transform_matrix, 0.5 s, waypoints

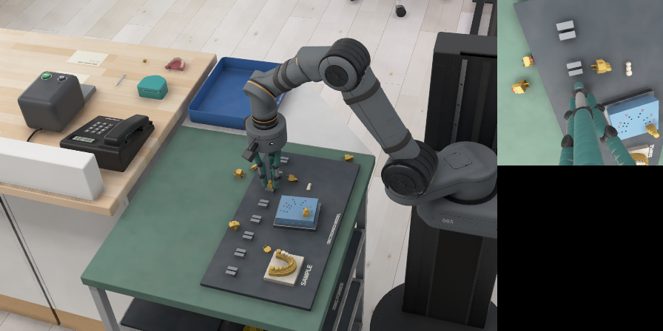R 99 -481 41, -1 0 -100, -51 86 0, 20. Base. Camera 1315 -8 1255, -69 -30 -66, -33 94 -9
matrix: -0.861 -0.508 -0.006 0.099 -0.508 0.861 0.002 -0.481 0.005 0.004 -1.000 0.041; gripper: 0.020
base: 0.000 0.000 0.000

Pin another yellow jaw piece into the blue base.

matrix: -0.806 -0.592 0.012 0.121 -0.592 0.806 0.005 -0.449 -0.013 -0.003 -1.000 0.089; gripper: 0.013
